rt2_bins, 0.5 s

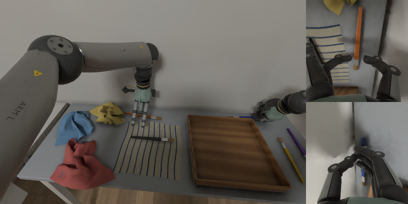R 695 -465 32, 57 -1 -82, -82 -6 -57, 0, tips 0 -7 144, 23 3 146, 0 8 147, -23 3 146. L 657 95 39, -3 1 -100, 99 -14 -3, 25, tips 0 24 128, 23 -100 131, 0 -19 130, -23 -101 130. Base. Camera 140 5 551, 75 7 -66, 9 -100 0

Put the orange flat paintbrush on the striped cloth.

0 127 128 123 128 128 128 255 128 128 128 128 128 128 128 128 128 128 128 128 128 128 128 128 128 128 199 128 129 129 128 127 127 128 126 129 128 126 126 128 128 128
